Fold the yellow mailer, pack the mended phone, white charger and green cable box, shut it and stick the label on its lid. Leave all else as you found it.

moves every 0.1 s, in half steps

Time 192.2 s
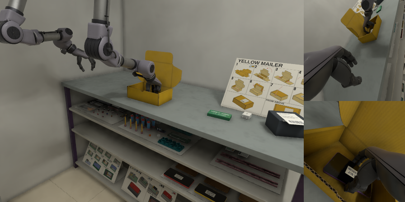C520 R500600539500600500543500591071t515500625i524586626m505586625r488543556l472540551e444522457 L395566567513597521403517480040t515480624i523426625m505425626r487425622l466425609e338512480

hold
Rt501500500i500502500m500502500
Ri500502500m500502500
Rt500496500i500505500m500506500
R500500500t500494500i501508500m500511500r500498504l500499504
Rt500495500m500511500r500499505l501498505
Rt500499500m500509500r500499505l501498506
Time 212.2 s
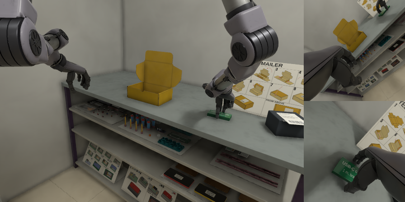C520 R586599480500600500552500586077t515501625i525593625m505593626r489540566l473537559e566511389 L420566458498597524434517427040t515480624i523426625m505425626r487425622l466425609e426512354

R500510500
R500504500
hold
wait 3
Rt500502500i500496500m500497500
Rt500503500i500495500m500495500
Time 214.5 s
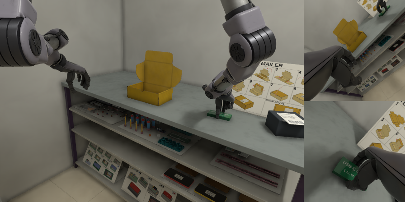C520 R586600480500600500552500585051t515511624i523576625m505576625r489540564l473537558e565511389 L420566458498597524434517427040t515480624i523426625m505425626r487425622l466425609e426512354

Rt501516499i499491499m500491499r500500497
Rl500500498
Rm500491498r500500497l500500498
Rr500501497l500500498
R500494500
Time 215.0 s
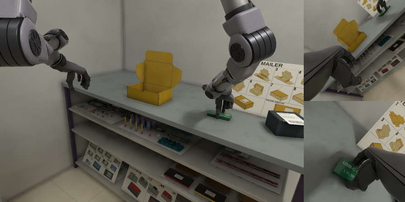C520 R586600480500600500552500585050t515510625i523575625m505575626r489541559l473537554e565511389 L420566458498597524434517427040t515480624i523426625m505425626r487425622l466425609e426512354

R500484500t501516498m500493498r500501497l500501498
R495458503
R488420507498496499500
R468398516498484499500r500501499l500501498
R447404526500468500500
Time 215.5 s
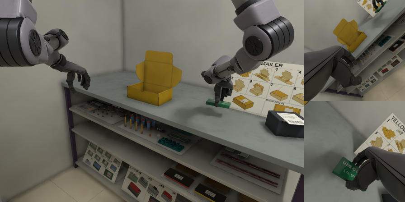C520 R581582483500600500545500589050t515510624i523575625m505575626r488542556l473539552e572506385 L421566458498597524434517427040t515480624i523426625m505425626r487425622l466425609e426512354

R421426538499456502500
R403454547499448502500
R393476555499444502500
R390492556500444500500
R393500555500444500500
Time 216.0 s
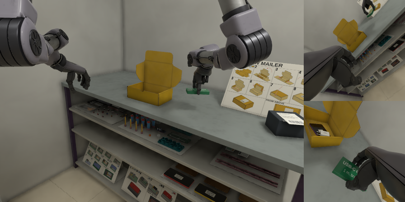C520 R555574495501600500498500600050t515510624i523575625m505575626r488542556l472539551e563513389 L420566458498597524434517427040t515480624i523426625m505425626r487425622l466425609e426512354

R391502554499444502500
R390502556499444502500
R392502557499446502500
R395502562499452502500
R397504568500458500500
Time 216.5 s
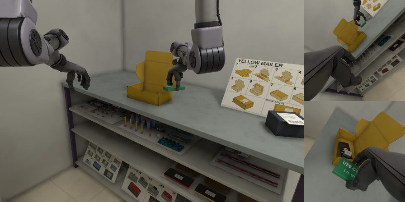C520 R529574508500600500455500589050t515510624i523575625m505575626r488542556l472539551e541522407 L420566458498597524434517427040t515480624i523426625m505425626r487425622l466425609e426512354

R404506574500466500500
R405506579499472502500
R410506581499474502500
R409506580500474500500
R411506579502476501500
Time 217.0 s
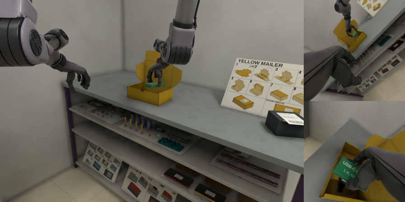C520 R501577531500600499430501572050t515510624i523575625m505575626r488542556l472539551e521520433 L420566458498597524434517427040t515480624i523426625m505425626r487425622l466425609e426512354

R409506580502476501500
R430504563500482500500
R464500531500492500500
hold
R504502495502500501500
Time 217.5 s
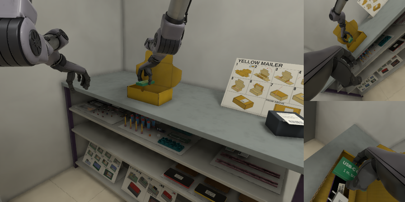C520 R489578541500600499423501564050t515510624i523575625m505575626r488542556l472539551e512513449 L420566458498597524434517427040t515480624i523426625m505425626r487425622l466425609e426512354

hold
hold
R504532509
R505564520
R507574521
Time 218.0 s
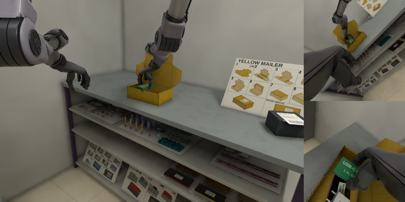C520 R489584543500600500423500564050t515510624i523575625m505575626r488542556l472539551e513511453 L420566458498597524434517427040t515480624i523426625m505425626r487425622l466425609e426512354

R506570514
R505550505
R501526502
R500516500
R500510500
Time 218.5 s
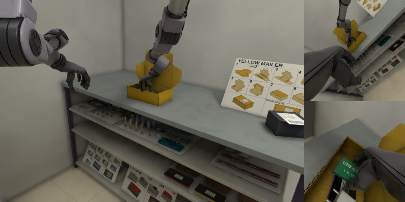C520 R490596545500600500423500564050t515510624i523575625m505575626r488542556l472539551e514505463 L420566458498597524434517427040t515480624i523426625m505425626r487425622l466425609e426512354

R500506500
hold
hold
R502500501
hold
R500500500t500512499i500494499m500494498l500501500
